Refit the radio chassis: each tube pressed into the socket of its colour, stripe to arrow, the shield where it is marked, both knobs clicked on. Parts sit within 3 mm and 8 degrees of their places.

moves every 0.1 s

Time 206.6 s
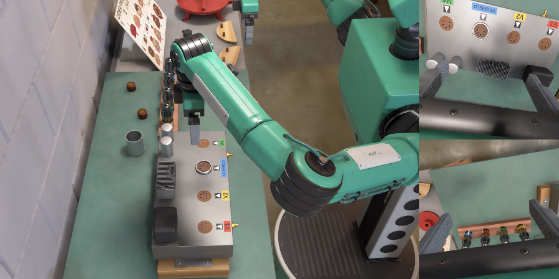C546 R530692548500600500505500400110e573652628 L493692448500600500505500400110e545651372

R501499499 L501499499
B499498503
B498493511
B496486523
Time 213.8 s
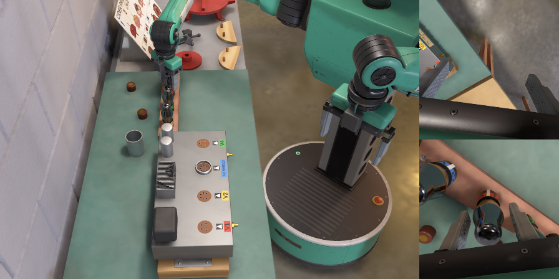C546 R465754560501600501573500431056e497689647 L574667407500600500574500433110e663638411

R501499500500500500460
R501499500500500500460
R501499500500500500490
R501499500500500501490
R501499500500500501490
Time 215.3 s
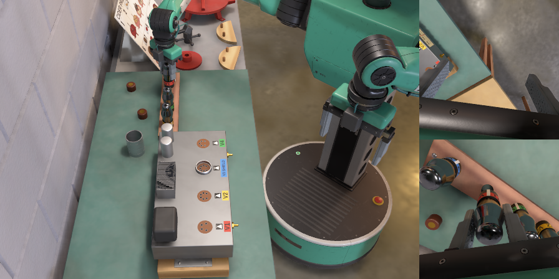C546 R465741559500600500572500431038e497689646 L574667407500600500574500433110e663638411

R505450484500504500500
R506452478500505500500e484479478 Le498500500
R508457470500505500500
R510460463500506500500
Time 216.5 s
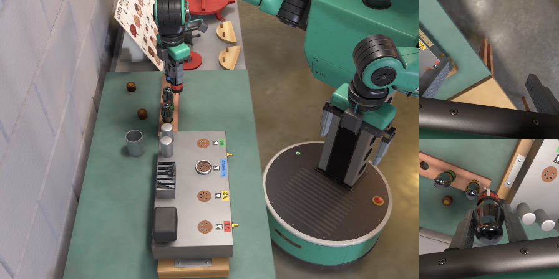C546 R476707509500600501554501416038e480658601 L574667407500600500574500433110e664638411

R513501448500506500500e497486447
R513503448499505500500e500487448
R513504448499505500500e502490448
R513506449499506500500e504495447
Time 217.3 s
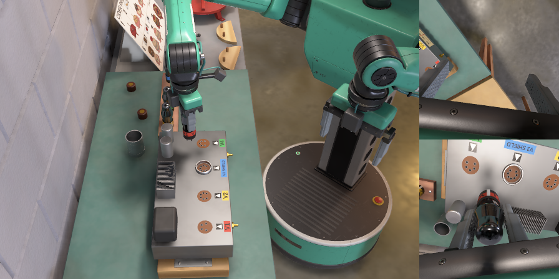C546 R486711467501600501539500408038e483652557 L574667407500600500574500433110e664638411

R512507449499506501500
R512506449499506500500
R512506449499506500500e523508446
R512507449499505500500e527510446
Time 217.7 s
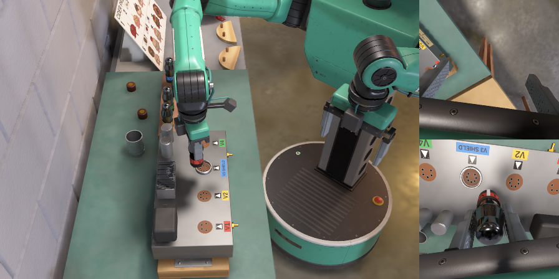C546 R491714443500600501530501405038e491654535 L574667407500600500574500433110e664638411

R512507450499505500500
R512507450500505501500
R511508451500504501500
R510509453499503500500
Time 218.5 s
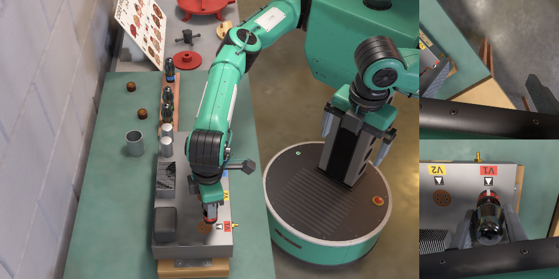C546 R500722406500600501522501402038e523671497 L574667406500600500574500433110e664638412

R499504502
hold
R500500503
hold
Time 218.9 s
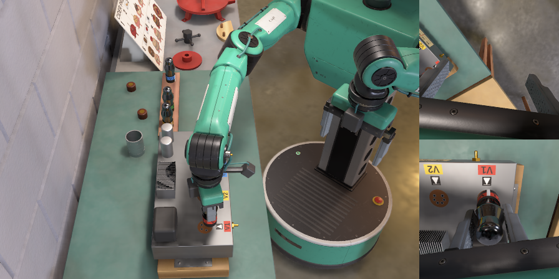C546 R499724406500600500522500402038e523672497 L574667407500600500574500433110e664638412

R501499503
hold
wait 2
R498499503500501500500
R495500504499502501500
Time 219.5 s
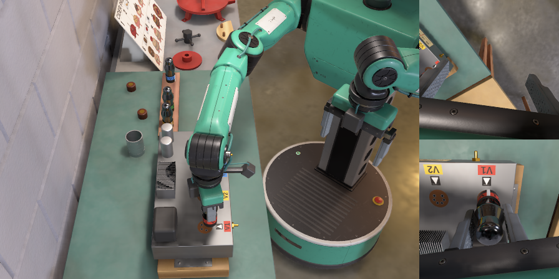C546 R499724406500600501521501402038e523672496 L574667407500600500574500433110e664638412

R494500505
R494500505
R496503504
R499506503
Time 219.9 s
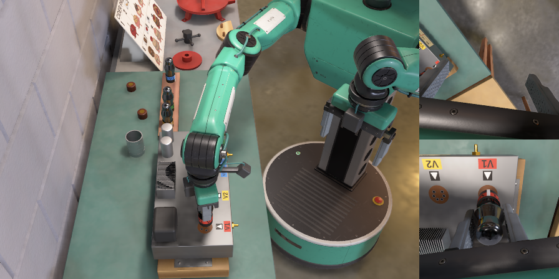C546 R496725407499600500520500402038e522672497 L574667407500600500574500433110e664638412

R500507503
R500507503499501501500
R500507503
R500508503500500500500
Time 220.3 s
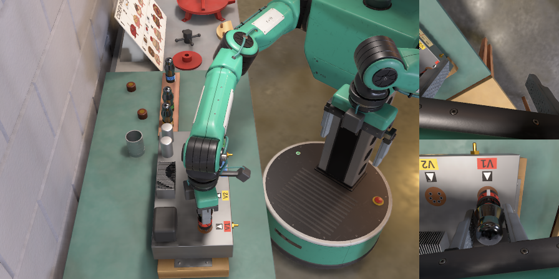C546 R496728407498600499519500402038e520673498 L574667407500600500574500433110e664638412

R501508503
R501509502
R500509502
R500509502
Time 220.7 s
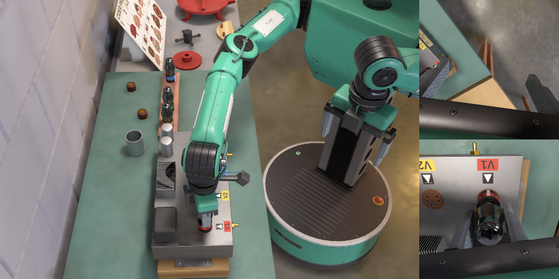C546 R496732407499600500520500402038e520675498 L574667407500600500574500433110e664638412

R501509502
R501511502
R500512502
hold
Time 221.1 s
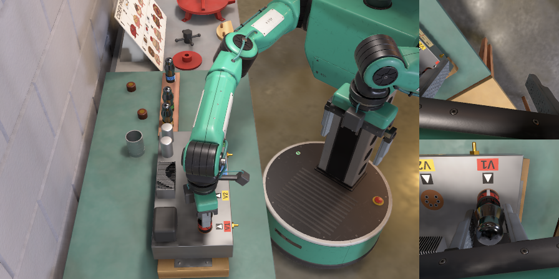C546 R496732407499600499519499402038e520676498 L574667407500600500574500433110e664638411

hold
R501504502
R501498502
R501497502
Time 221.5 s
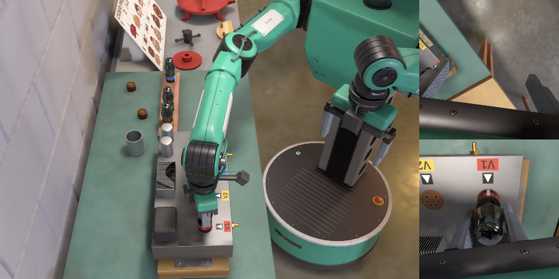C546 R496732407499600499520499402038e519675498 L574668407500600500574500433110e663639411

hold
hold
hold
R501497502500500500518
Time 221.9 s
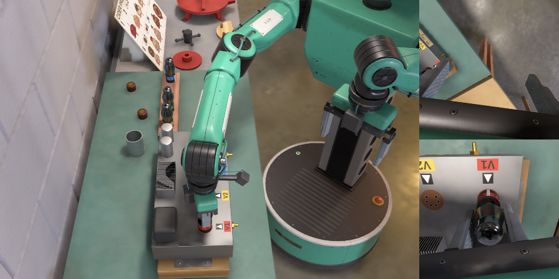C546 R496732407499600499520499402038e519675499 L574667407500600500574500433110e664638412

hold
hold
hold
R500498503
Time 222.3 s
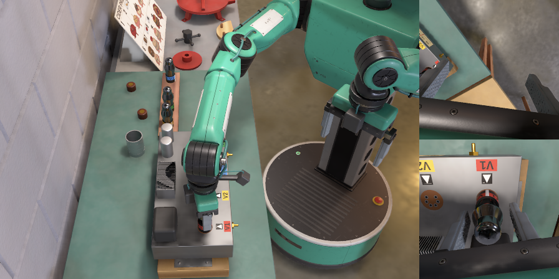C546 R496732407499600499520499402056e519675498 L574667407500600500574500433110e664638411

R500493503
R501486503
R501475504
R500465506
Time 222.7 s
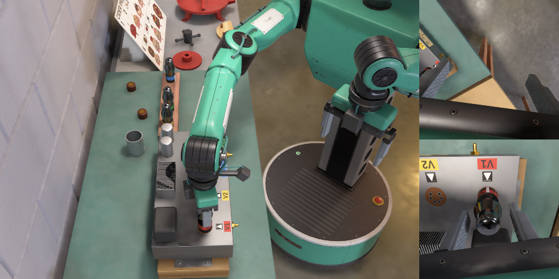C546 R496726407499600499519499402056e520672498 L574667407500600500574500433110e664638412

R497457514500502500500
R494456523500504500500
R491463535500506500500e470468533
R490473545500508500500
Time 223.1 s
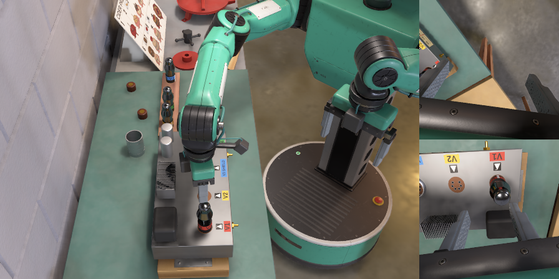C546 R495711413499600499516499401056e512660508 L574667407500600500574500433110e664638412

R488484552501509500500
R488493553501509499500
R488500552500509499500
R487504553500509499500
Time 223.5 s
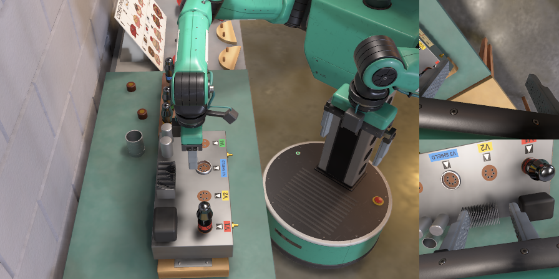C546 R489706436499600499501499400056e496652530 L574667407500600500574500433110e664638411

R487507554501509499500e475496548
R487510553501509499500e479497546
R488511552501509500500
R488512551501509500500
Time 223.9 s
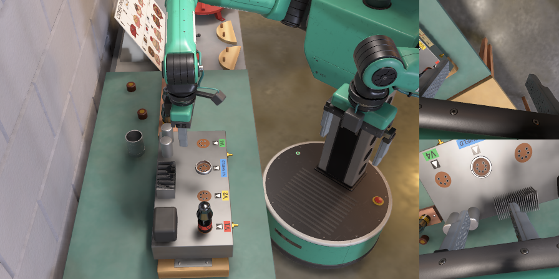C546 R484710458499600500488500401056e486650551 L574667407500600500574500433110e664638411

R487512551500509500500
R488512551500509499500
R488512551501509499500e491506545
R488512551501509500500e494506544
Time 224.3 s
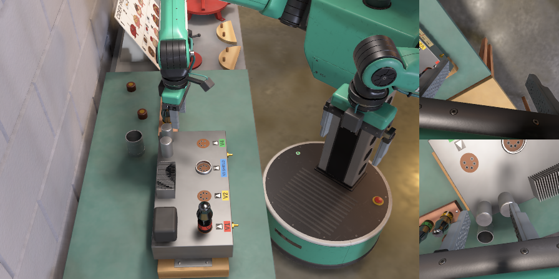C546 R478716479500600500475500403056e480652572 L574667407500600500574500433110e664638411

R488512549500509500500e495509544
R488512549500508500500e496513544
R488513550501509500500e499512545
R489514549501509500500
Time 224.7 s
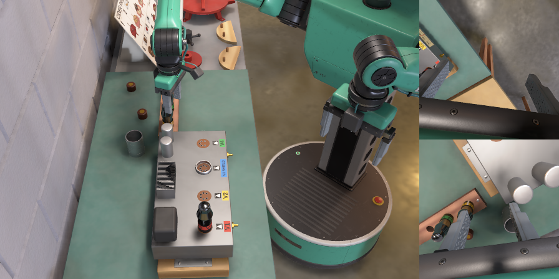C546 R473721500500600500463500407056e479656592 L574667407500600500574500433110e664638411

R489518547501507500500
R490522542500505500500
R493526530500504500500
R496526519
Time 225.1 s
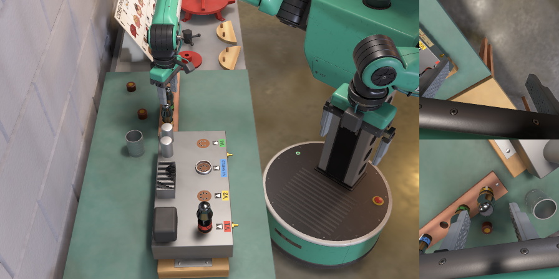C546 R469731517500600500455500411056e480665609 L574667407500600500574500433110e664638411

R499519508501501500500
R501512503
R502505500
hold
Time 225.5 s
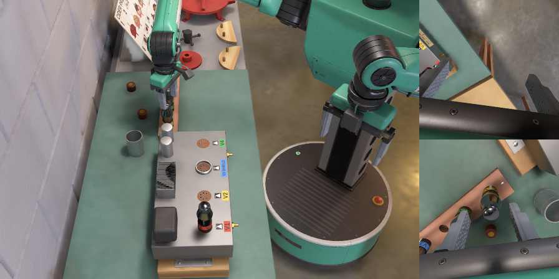C546 R468737519500600501454501411056e479667610 L574667407500600500574500433110e664638411

hold
R499503502
R497510502
R495520503
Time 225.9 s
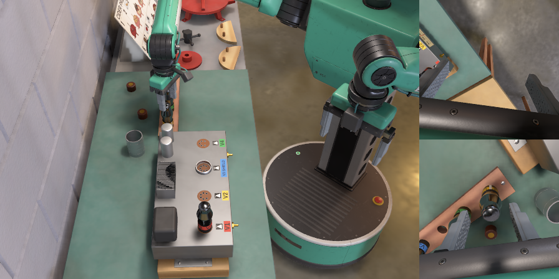C546 R467739520500600501454501411056e479668610 L574667407500600500574500433110e664638411

R494527504500501500500e497513499
R496528503e497513499
R499524501
R501517500
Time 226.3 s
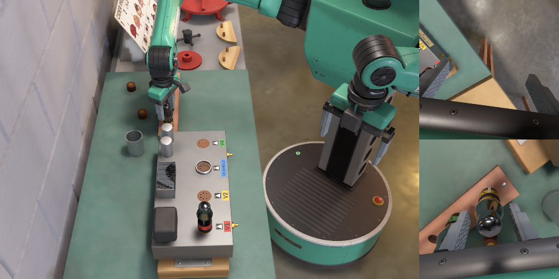C546 R465752521500600501454501411056e478673609 L574667407500600500574500433110e664638411

R501509500
R501503501
R502500501
hold
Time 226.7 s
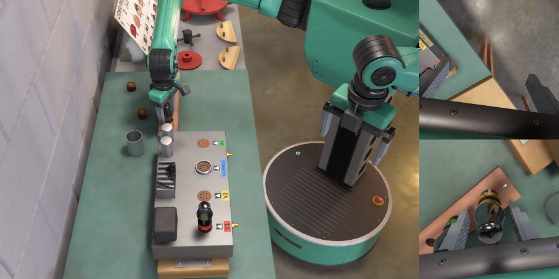C546 R466754521500600501454501411056e478674609 L574667407500600500574500433110e664638411

R501499500500501500460
R501499500500501500460
R501500500500500500460
R501500500500500500490
R501500500500500500490
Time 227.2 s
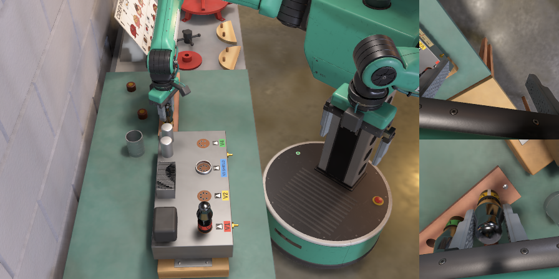C546 R465754521500600501453501412038e478674609 L574667407500600500574500433110e664638411

R501500500500500500490
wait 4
R501494501
R501488501
R501476500
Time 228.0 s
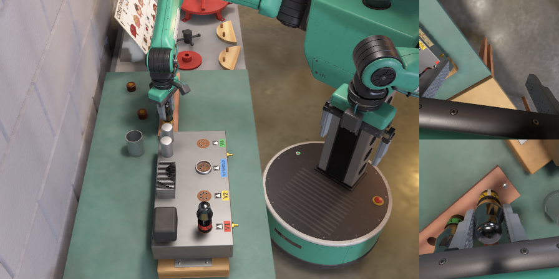C546 R465752521501600501453501412038e478673609 L574667407500600500574500433110e664639411

R502466499500499500500
R503456497500496500500
R504450494500494500500e502483496
R504448490500493500500e501480491
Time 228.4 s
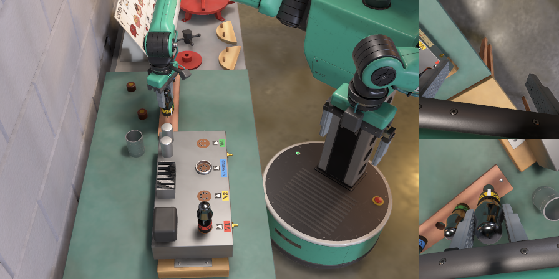C546 R466738520501600501456501410038e479669610 L574667407500600500574500433110e664638411

R506448486500491500500e500480485
R509453479500490500500e499479477
R511457471500490501500
R513464464500491501500
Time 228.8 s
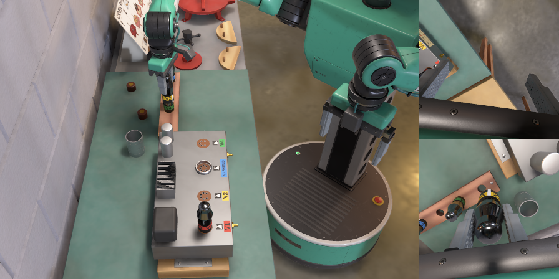C546 R469715510500600501470501405038e479660602 L574667407500600500574500433110e664638411

R516472459500490500500
R517483455500490500500
R518491453500490500500e502485451
R518498451500490500500
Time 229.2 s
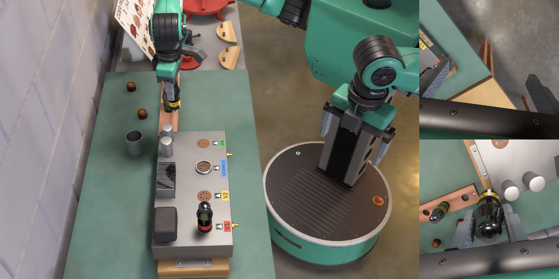C546 R475707492500600501484501401038e479653584 L574667407500600500574500433110e664638411

R518503451499490500500
R518508452499491500500
R518510452499491500500
R518511452499490500500
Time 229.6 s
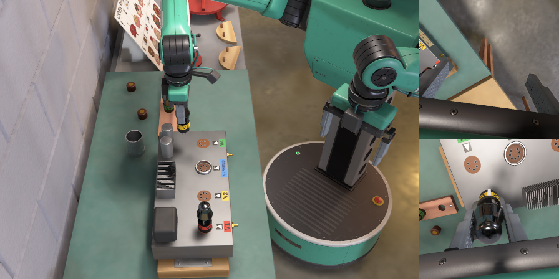C546 R482710471500600501498501400038e481652563 L574667407500600500574500433110e664638411

R518511452499490501500e512504449
R518511452499490501500e515505449
R517511453500491500500e517509450
R517513454500492500500e519511450
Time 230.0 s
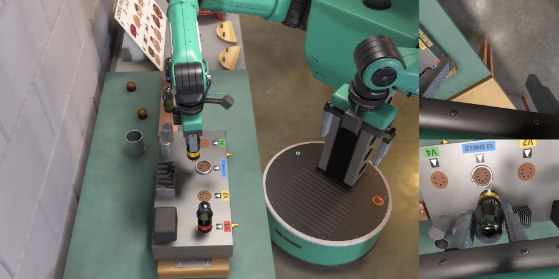C546 R490715450500600501512501401038e487655542 L574667407500600500574500433110e664638411

R516513456499493500500e520512453
R513514463499495501500e518515460
R510514473499497501500e514515470
R506512485
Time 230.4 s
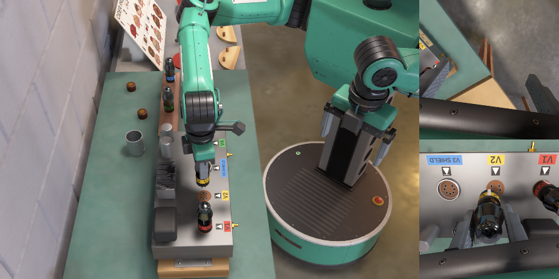C546 R495721433499600501520501402038e495659526 L574667407500600500574500433110e664638411

R502508495
R500504500
R500502501
hold
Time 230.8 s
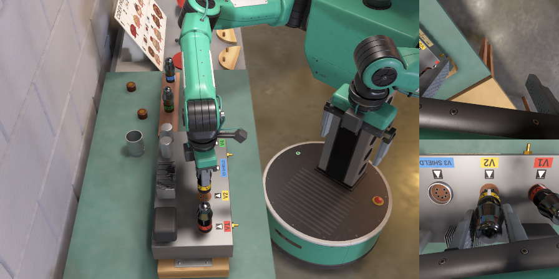C546 R496724432499600501520501402038e496661524 L574667407500600500574500433110e664638411

hold
hold
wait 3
R499499503
hold
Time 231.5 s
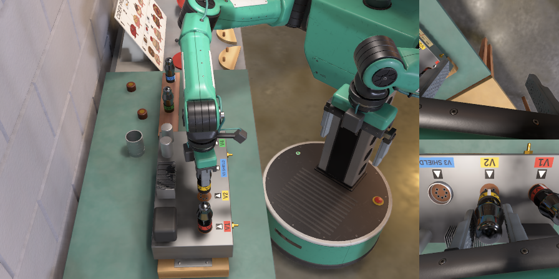C546 R496724432499600501520501402038e495661525 L574667407500600500574500433110e664638411

hold
hold
R500503501
R500507501501501500500
R500509501
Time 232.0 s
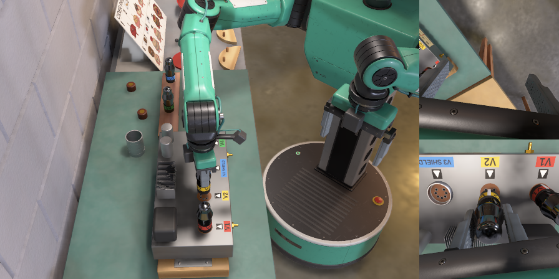C546 R495725432499600501520501402038e495662524 L574667407500600500574500433110e664638411

R500509501
R500508502
R500508502
R501508502
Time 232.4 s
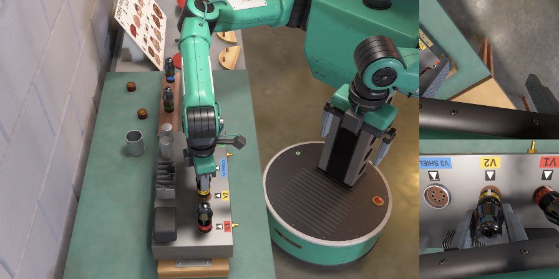C546 R495729432499600502519502402038e495664524 L574667407500600500574500433110e664638411

R501511501
R500515501
R499513502
R500509502
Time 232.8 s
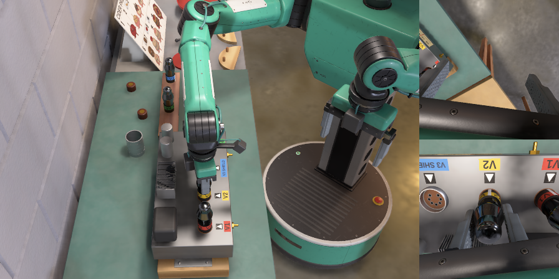C546 R496732432499600502520502402038e495665523 L574667407500600500574500433110e664638411

R499511502
hold
hold
R499504502
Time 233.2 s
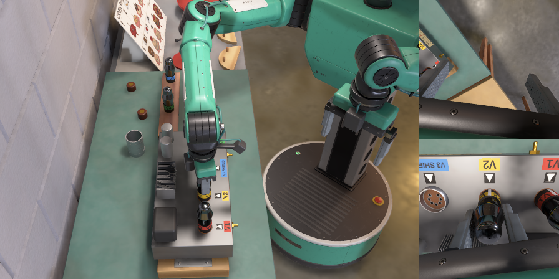C546 R496732432499600502520502402038e495666523 L574667407500600500574500433110e664638411

R499498503
R499497503
hold
hold
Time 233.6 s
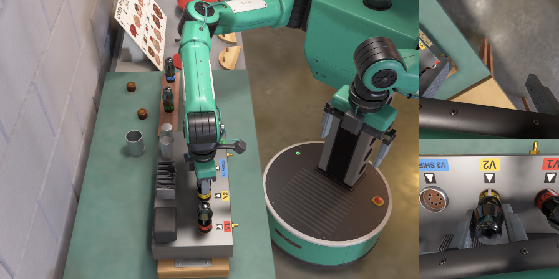C546 R496732432499600503520503402038e495665523 L574668406500600500574500433110e664638411

hold
R499496503499500500518
hold
R500497502
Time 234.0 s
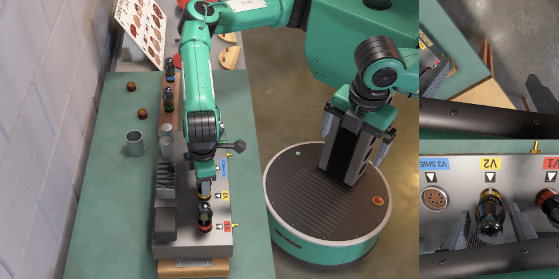C546 R495732432499600503519503402054e495665524 L574667407500600500574500433110e664638411

hold
R501499500
R500493501
R501486502
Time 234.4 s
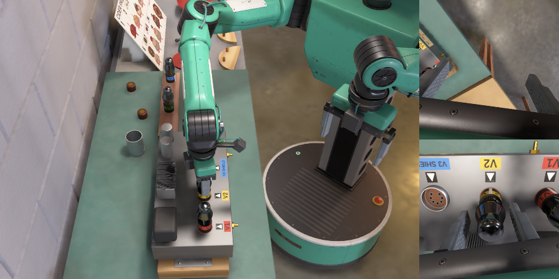C546 R495731432499600502520502402056e495665524 L574667407500600500574500433110e664638411

R506476503
R511469507e504482503
R515466517500501500500
R515469529500502500500
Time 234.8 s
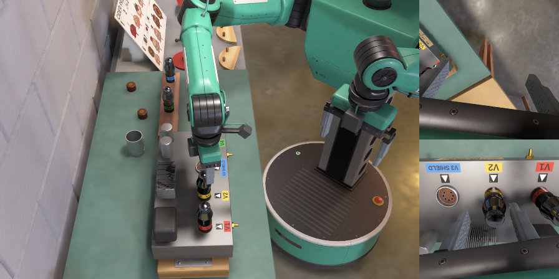C546 R499719435499600502519502402056e495657527 L574667407500600500574500433110e664638411

R508478543500502500500
R500487552500503500500
R493496556500504499500
R490501556500504499500
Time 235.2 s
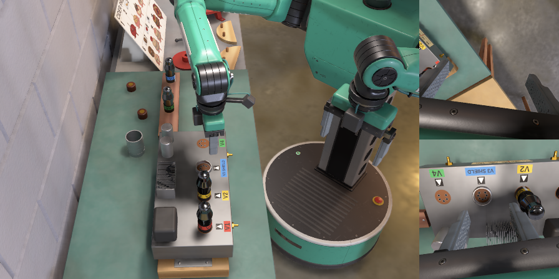C546 R501713451498600501515501401056e487652546 L574667407500600500574500433110e664638411

R487505556500504499500e483501550
R487506555500504500500
R486508554501505500500
R486508554501505500500
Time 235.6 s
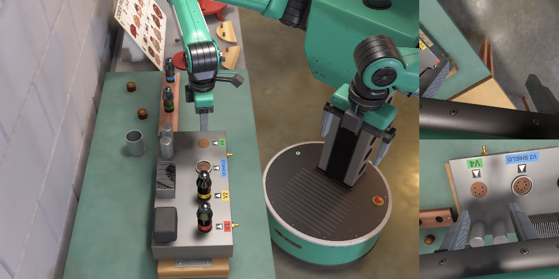C546 R495716477499600501509501400056e480653568 L574667407500600500574500433110e664638411

R486508554501504500500
R486508555500504500500e496511553
R486507553500504500500e499511552
R487507553500504500500e501515552
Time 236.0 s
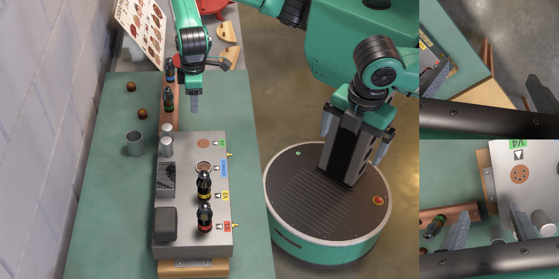C546 R489720499500600501502501400056e478658591 L574667407500600500574500433110e664638411

R486507553500504500500e504518552
R486508554501504500500e507520551
R487508553501504500500e510521551
R487508553501505500500
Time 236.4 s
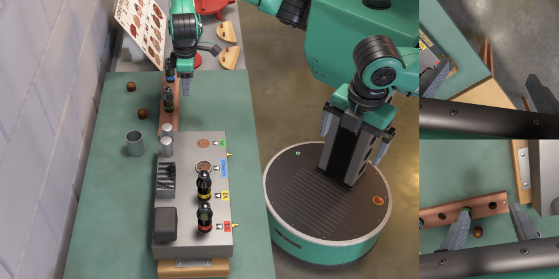C546 R483723522500600501497501400056e481666615 L574667407500600500574500433110e664638411

R487507552500505500500
R487507552500504500500
R487507552500504500500
R486507553501504500500
